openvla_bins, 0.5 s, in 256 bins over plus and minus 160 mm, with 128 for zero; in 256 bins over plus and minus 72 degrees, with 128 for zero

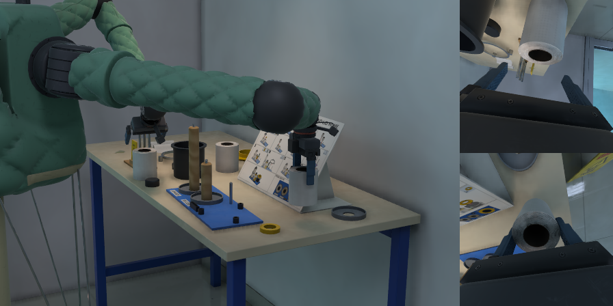R 211 69 2037, 0 97 25, 34 23 -91, 76. L -302 -49 2493, -25 49 83, -94 9 -34, 110. Base. Camera 697, 0 -97 -24

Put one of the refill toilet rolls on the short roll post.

65 78 156 128 128 128 169 128 128 128 128 128 128 255 128 128 128
